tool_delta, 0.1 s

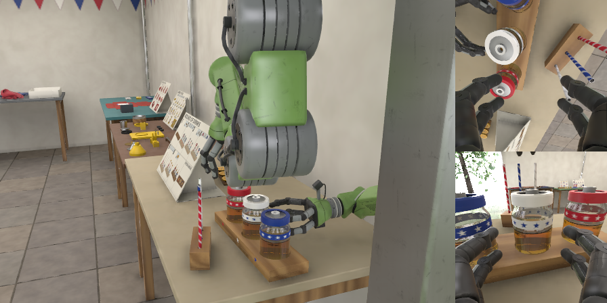R 140 468 1039, -98 10 -18, -18 0 98, 88, tips 18 -52 147, 18 52 146, -18 52 147, -18 -52 147. L -6 310 1022, -2 98 18, -85 8 -52, 79, tips 19 47 146, 18 -48 147, -18 -48 146, -18 48 146. Base. Camera 543, 0 25 97, 100 1 0

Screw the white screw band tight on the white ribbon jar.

R500500500500500500499t500500500i500500500m500500500r500500500 L513481515497503455501t500500500i500500500m500500500r500500500 B500500500
